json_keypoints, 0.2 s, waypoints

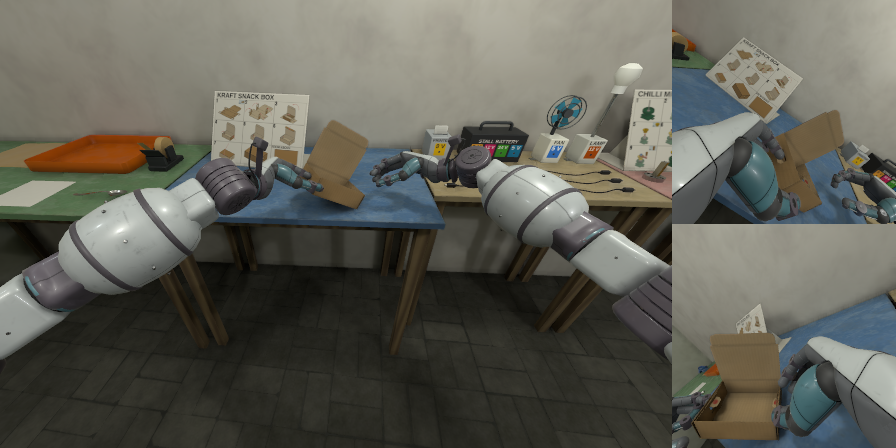R 978 -163 888, -11 91 -40, 99 12 0, 33, tips 22 32 153, 30 85 154, 6 85 154. L 907 38 918, 33 -83 -44, -92 -39 3, 39, tips 22 -17 153, 22 -98 154, 8 -54 93. Base. Head -2 36. Camera 267 -3 1238, 81 -3 -59, -4 -100 0
{"right": {"points": [991.4, -272.0, 935.6, 951.9, -166.0, 887.7, 1004.6, -159.6, 887.8], "thumb": [21.6, 31.5, 153.3], "index": [30.0, 84.9, 154.5], "middle": [5.8, 85.2, 154.4]}, "left": {"points": [866.7, 138.1, 971.5, 879.7, 26.9, 919.3, 933.9, 49.6, 917.5], "thumb": [21.7, -17.0, 153.0], "index": [21.9, -98.5, 154.1], "middle": [8.3, -54.1, 93.1]}, "base": [0.0, 0.0, 0.000], "head": [-0.042, 0.628]}

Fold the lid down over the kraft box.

{"right": {"points": [994.8, -270.0, 926.1, 946.1, -165.7, 876.3, 1018.8, -156.3, 879.0], "thumb": [21.6, 19.5, 153.3], "index": [30.0, 96.9, 154.5], "middle": [5.8, 96.2, 154.4]}, "left": {"points": [864.7, 145.8, 949.2, 880.5, 34.6, 897.6, 934.6, 57.9, 897.7], "index": [22.0, -98.5, 154.1], "middle": [8.3, -54.2, 92.5]}}
